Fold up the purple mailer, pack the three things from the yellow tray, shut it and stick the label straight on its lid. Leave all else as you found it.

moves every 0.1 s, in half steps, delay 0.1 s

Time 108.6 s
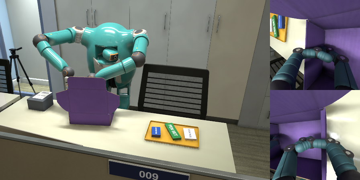C524 R413675564523591465403525503003t500488642i512476596m488539645e348586623 L464679562548581466415553503000t500520644i512521595m488488642e504605597

Lt500509498
Lt500505499i500500507
Lt500505499i500496509
Lt500506499i500493510
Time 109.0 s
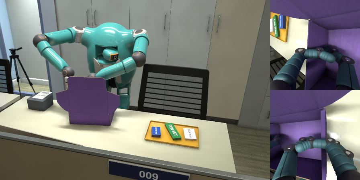C524 R413675564523591465403525503003t500488642i512476596m488539645e348586623 L465678562549580466415553503005t500531642i512526596m488492642e505604597

Lt500506498i500492508
hold
hold
hold
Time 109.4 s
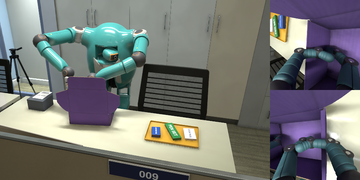C524 R413675564523591465403525503003t500488642i512476596m488539645e348586623 L465678562549580466415553503014t500538640i512523596m488491642e505605596

Lt500495501i500498502
Lt500483500i500498503
Li500497505
Li500497508
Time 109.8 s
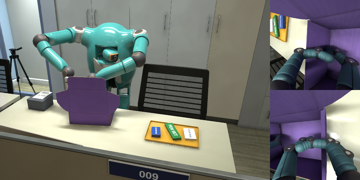C524 R413675564523591465403525503003t500488642i512476596m488539645e348586623 L465678562549580466415553503010t500534641i512523594m488491642e505605597

Li500495511
Li500494513
Li500492514
hold
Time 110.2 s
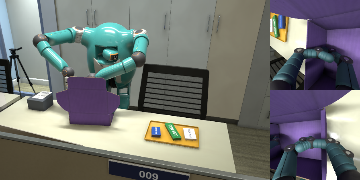C524 R413675564523591465403525503003t500488642i512476596m488539645e348586623 L464678562549580466415553503000t500524641i512523597m488490642e504605596

hold
hold
Lt500490500i500499500m500513497
Lt500483500i500498499m500518490
hold
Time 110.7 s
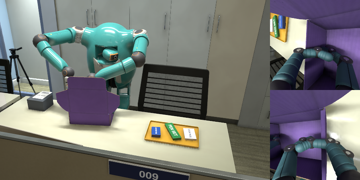C524 R413675564523591465403525503003t500488642i512476596m488539645e348586623 L464679562549580466415553503000t500521641i512522597m488489643e504605597

hold
Lt500490497i500498504m500519490
Li500498507
Li500497510
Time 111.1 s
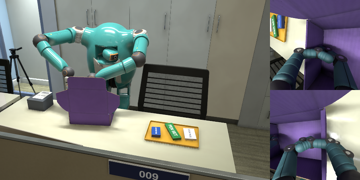C524 R413675564523591465403525503003t500488642i512476596m488539645e348586623 L464679562548581466415552503000t500516644i512522594m488489643e505605596

hold
hold
L508520496504500515500
L505516496506500529500
L502514497505498536500
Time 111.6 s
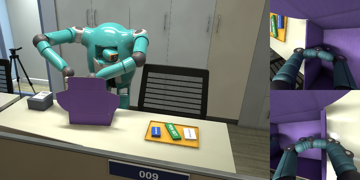C524 R413675564523591465403526503003t500488642i512476596m488539645e348586623 L464679562545582466413549504000t500515643i512523597m488488644e506604596

L500512497504498538500i500497501
L500512497504500538500t500496498i500495503
L498512496505500541500t500498499i500493505
L495512496505498544500i500493509
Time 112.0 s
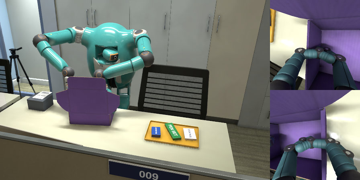C524 R413675564523591465403525503003t500488642i512476596m488539645e348586623 L463678562521592468403524505000t500511642i512524592m488484645e523604597

L494514498505500541500i500493512
L494516498504500528500t500499500i500493515
hold
hold
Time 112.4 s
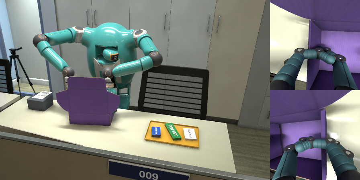C524 R413675564523591465403525503003t500488642i512476596m488539645e348586623 L462677562503595469400505504000t500512642i512523593m488481645e531604599

L495522496502500507500
hold
Lt500487495i500498503
Lt500479490i500496505
